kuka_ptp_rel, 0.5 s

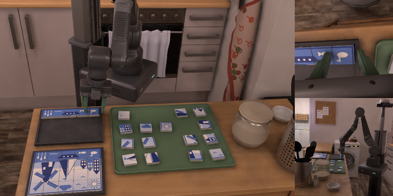R joints 69 31 113 -10 36 -3, 112 -373 27, -9 -5 -99, 84 53 -10, 52. Torso joints 490. Base. Camera 659 -1194 825, -30 74 -60, 91 41 6

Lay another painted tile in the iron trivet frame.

PTP_REL {A1 -0.50, A2 -1.48, A3 -0.85, A4 0.74, A5 2.30, A6 -1.34}
GRIP(53.7)
